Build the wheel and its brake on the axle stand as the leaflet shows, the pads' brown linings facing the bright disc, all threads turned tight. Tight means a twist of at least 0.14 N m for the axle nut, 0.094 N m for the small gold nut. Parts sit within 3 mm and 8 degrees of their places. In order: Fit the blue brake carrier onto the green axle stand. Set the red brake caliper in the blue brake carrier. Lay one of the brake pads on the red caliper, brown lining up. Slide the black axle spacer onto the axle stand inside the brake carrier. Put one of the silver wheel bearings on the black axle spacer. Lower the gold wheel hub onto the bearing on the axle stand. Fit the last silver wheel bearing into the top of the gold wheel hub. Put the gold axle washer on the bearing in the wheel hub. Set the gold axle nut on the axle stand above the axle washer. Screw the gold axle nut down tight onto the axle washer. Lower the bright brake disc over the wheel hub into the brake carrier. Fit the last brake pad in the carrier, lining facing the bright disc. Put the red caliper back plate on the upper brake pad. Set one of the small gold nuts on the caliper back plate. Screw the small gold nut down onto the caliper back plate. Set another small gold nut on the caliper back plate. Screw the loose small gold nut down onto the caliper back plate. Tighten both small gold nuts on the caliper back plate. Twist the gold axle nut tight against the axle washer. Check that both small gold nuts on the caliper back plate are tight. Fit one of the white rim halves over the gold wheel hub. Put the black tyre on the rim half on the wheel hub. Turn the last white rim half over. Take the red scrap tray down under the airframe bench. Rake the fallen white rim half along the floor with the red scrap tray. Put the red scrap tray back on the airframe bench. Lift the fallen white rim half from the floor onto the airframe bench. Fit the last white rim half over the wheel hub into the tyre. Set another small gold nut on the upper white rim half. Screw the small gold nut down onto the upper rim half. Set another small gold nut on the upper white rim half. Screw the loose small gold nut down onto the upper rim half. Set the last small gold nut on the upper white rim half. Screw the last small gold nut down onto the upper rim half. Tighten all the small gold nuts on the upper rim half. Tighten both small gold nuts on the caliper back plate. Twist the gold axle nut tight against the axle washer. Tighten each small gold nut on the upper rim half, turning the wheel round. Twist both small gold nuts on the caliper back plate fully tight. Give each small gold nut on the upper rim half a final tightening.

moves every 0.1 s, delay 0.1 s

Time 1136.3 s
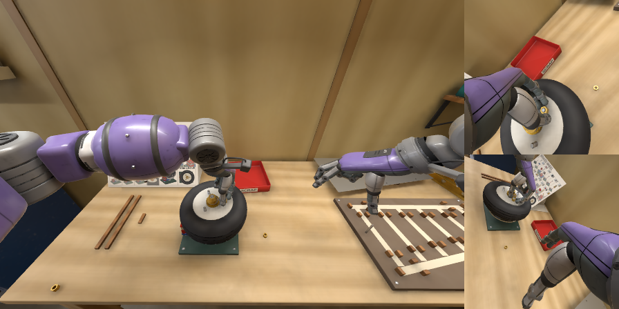C535 R568568314500600500429500571096t515488623i523606624m506606625r490540566e619558245 L496586327495597474482474405016t515469624i523438625m506437625r490459565e420532296 E500534

hold
L500501499500500500500
Li501497501
hold
Lt500497500i500502500m500503500r500500501
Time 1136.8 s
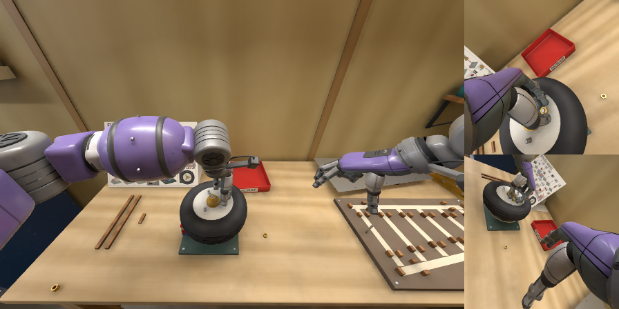C535 R568568314500600500429500571096t515488623i523606624m506606625r490540566e620558245 L496586327499597475494475403016t515469624i524439625m506437625r490459565e422533297 E500534

L500501500499502500500t500495500i500504500m500505500
L500502500499504500500i500505500m500505500
L500501500500505500500t499500500i500505500m500505500
L500501500500505500500i500505500m500505500
L500501500500508500500t500497499i500501500m500501500
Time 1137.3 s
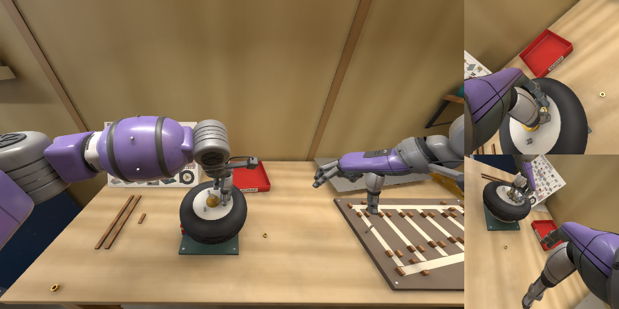C535 R568568314500600500429500571096t515488623i523606624m506606625r490540566e619558245 L496586327497597475490474404009t515467625i524444625m506442625r490459566e421533297 E500534

L501501499499514500500t500491498i499502499m500501499r500500499e495498498
L501501498499531500500t501485495i499503498m500503497r500500497
L501501499500546500500t501483495i498506498m499506497
L501501500500554499500t501485495i498507497r500500497
L501501500500556499500r500500497e496502498
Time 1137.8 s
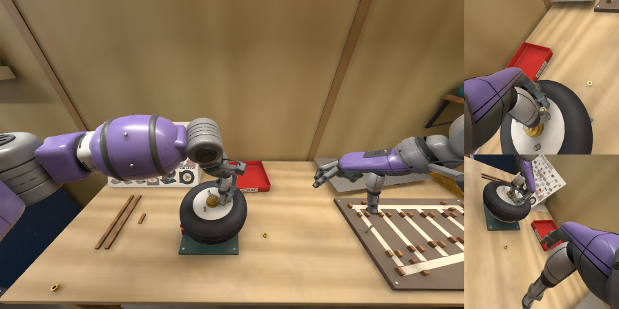C535 R568568314500600500429500571096t515488623i523606624m506606625r490540566e619558245 L497586327487596477452474416006t516464624i524445625m506443625r490459564e418533295 E500534

L501501500500555500500t499487495r500500497
L501500500500555500500t499486495i499506498r500500497
L500500500500556500500
L500501499500556499500r500499497
L500501499500557499500e520504508
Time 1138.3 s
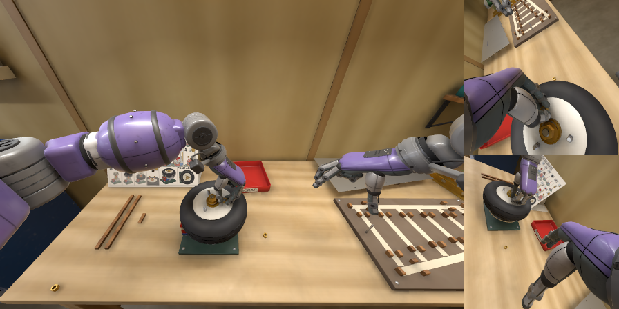C535 R568568314500600500429500571096t515488623i523606624m506606625r490540566e620558245 L496586327474596499404474495004t518463624i524445625m505444625r490459559e420535296 E500534

L500501499500557500500
L500501500500556500500t497489496i498508497r500499498
L500502500500556500500t497491497m500507496
L499501500500557500500e526497508
L499501500500553500500
